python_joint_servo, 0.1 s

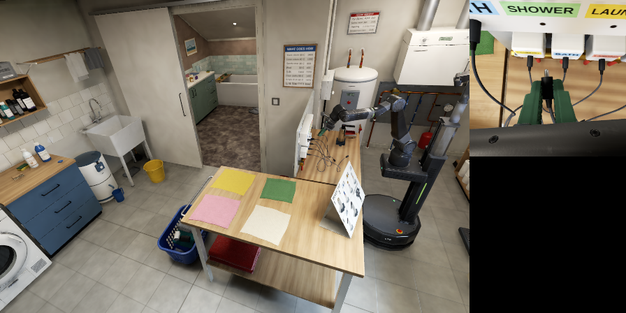R joints -33 36 52 -13 65 28, 687 279 336, 49 7 -87, 14 -99 0, 12. Torso joints 456. Base. Camera 601 1948 1252, 37 -74 -56, -92 -39 -9
arm.servo_j([-0.579, 0.633, 0.900, -0.234, 1.141, 0.483])
arm.gripper.move(0.012)
torso.move(0.456)
base.move(0.000, 0.000, 0.000)

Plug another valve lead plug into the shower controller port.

arm.servo_j([-0.588, 0.728, 0.752, -0.290, 1.219, 0.600])
arm.gripper.move(0.000)
